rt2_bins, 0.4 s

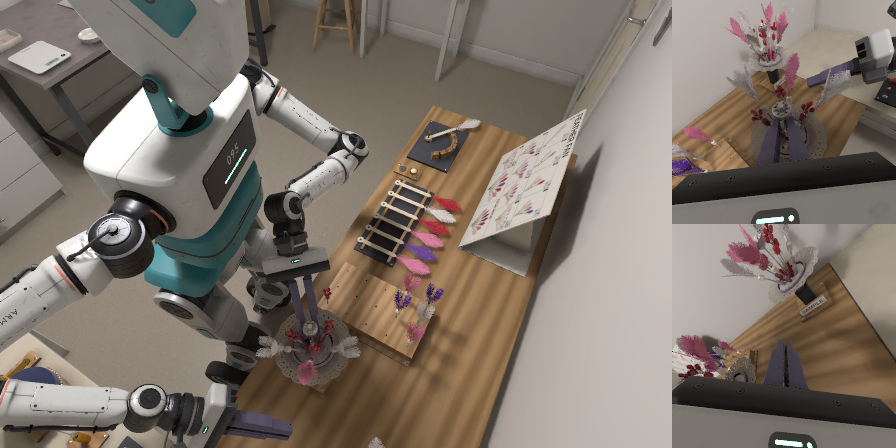R 376 -398 136, 84 20 -50, -30 -59 -75, 4. L 371 -214 195, 41 -65 -64, -85 -53 0, 13. Base. Camera 516 -488 1006, -18 55 -82, 96 29 -1

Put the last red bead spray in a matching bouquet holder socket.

0 128 128 128 128 128 128 241 127 130 130 129 128 128 229 128 128 128
